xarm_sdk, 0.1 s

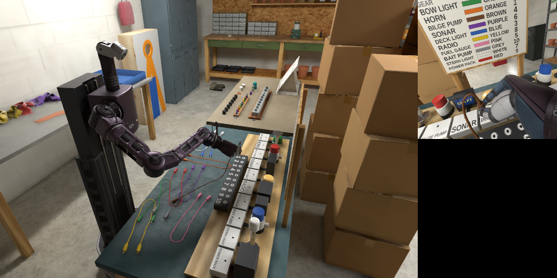R 654 -7 172, 51 61 -60, 77 -64 0, 2, tips 12 27 105, 13 47 106, 5 38 53, -9 36 47, -18 35 43. Base. Camera 701 -1062 838, -16 85 -50, 99 17 -2
arm.set_servo_cartesian([653.6, -6.7, 171.6, -179.6, -53.0, 49.8])
arm.set_gripper_position(23)
arm.move_thumb(12.3, 27.5, 104.8)
arm.move_index(13.4, 46.8, 106.2)
arm.move_middle(5.0, 37.8, 53.0)
arm.move_ring(-8.9, 36.2, 46.7)
arm.move_little(-18.5, 35.2, 42.5)
base.move(0.0, 0.0, 0.0)

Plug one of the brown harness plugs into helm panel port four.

arm.set_servo_cartesian([652.9, -6.9, 166.9, -179.5, -53.0, 49.8])
arm.set_gripper_position(0)
arm.move_thumb(15.6, 46.4, 97.8)
arm.move_index(17.1, 27.6, 98.1)
arm.move_middle(5.0, 37.2, 53.5)
arm.move_ring(-9.1, 36.5, 46.6)
arm.move_little(-18.1, 35.3, 42.5)
